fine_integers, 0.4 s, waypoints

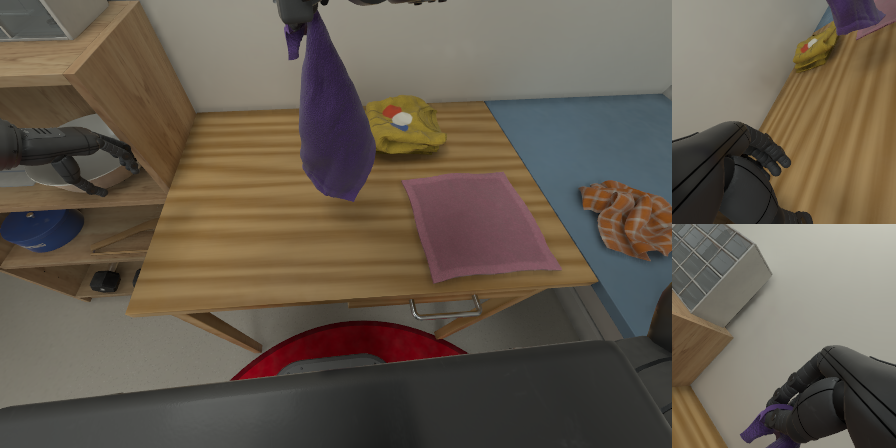R 468 6 1151, 51 24 -83, 75 36 56, 0, tips 14 32 105, 19 43 106, 2 41 106, -11 38 102, -24 39 92. L 451 326 942, 8 -6 -100, -76 65 -10, 44, tips 12 -11 104, 18 -68 106, 3 -68 105, -10 -68 102, -23 -70 92. Base. Head -6 57. Camera 122 -6 1264, 54 -5 -84, -10 -100 0
46822,597,115130,14595,23154,7111,0,1374,3220,10473,1884,4266,10567,152,4084,10551,-1066,3839,10223,-2353,3946,9188,45088,32621,94237,-12977,28101,-1377,4410,1213,-1118,10444,1775,-6795,10555,348,-6780,10494,-1010,-6795,10182,-2339,-6987,9199,0,0,0,-996,9997

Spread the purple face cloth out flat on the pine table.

46814,609,115137,14605,23160,7124,0,1558,5758,9271,1584,2742,9860,367,3302,10122,-1058,3794,10260,-2352,3938,9187,45081,32631,94234,-12976,28100,-1374,4440,1224,-1095,10443,1772,-6763,10555,351,-6792,10494,-1007,-6812,10183,-2334,-6996,9198,7,-19,2,-1004,9977
